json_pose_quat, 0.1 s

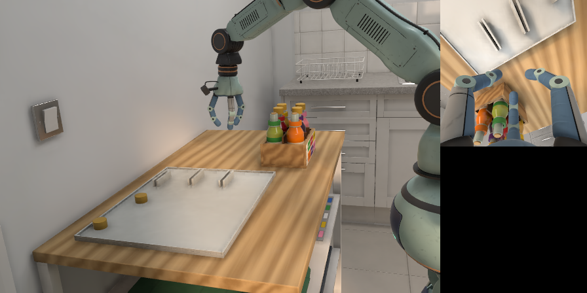R 572 -223 171, 7 -1 -100, 51 -86 4, 47, tips 0 -31 146, 27 15 147, -27 16 146. Base. Camera 127 1021 478, 34 -90 -28, -94 -34 -8
{"arm": {"position": [0.572, -0.223, 0.171], "rotation": [0.013, 0.964, 0.263, 0.035], "gripper": 0.047, "thumb": [0.000, -0.031, 0.146], "index": [0.027, 0.015, 0.147], "middle": [-0.027, 0.016, 0.146]}, "base": [0.000, 0.000, 0.000]}

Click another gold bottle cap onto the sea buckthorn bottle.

{"arm": {"position": [0.601, -0.181, 0.157], "rotation": [0.012, 0.963, 0.266, 0.048]}}
